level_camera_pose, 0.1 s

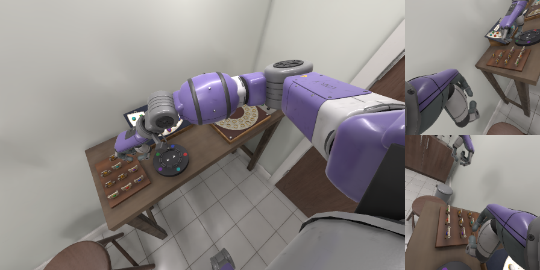R -210 440 247, -8 100 -1, -99 -8 -9, 4, tips 17 33 106, 18 61 108, 7 43 74, -10 40 66. L -448 380 25, 0 100 0, 14 0 -99, 4, tips 18 -33 107, 18 -61 108, 6 -43 74, -10 -40 66. Base. Head -34 52. Camera 507, 0 79 62, 100 0 0
R447610312492600499401492491004t500500500i500500500m500500500r500500500 L388595256500600500514500401004t500500500i500500500m500500500r500500500 B500500500 E500500

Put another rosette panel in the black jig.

R444610310493600502404492528004r500500499 L388595256500600500514500401005m499500500r501501500
